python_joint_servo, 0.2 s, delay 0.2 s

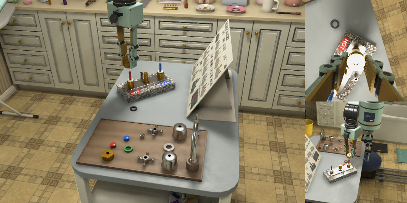R joints 5 58 72 0 52 -158, 987 -77 168, -2 0 -100, 44 90 -1, 38. Torso joints 290. Base. Camera -140 -466 765, 80 21 -56, 23 -97 -3
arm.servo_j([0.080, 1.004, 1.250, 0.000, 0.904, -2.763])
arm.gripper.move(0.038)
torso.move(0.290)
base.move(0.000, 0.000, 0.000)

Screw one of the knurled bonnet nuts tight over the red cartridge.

arm.servo_j([0.081, 1.029, 1.274, 0.002, 0.841, -2.758])
arm.gripper.move(0.001)
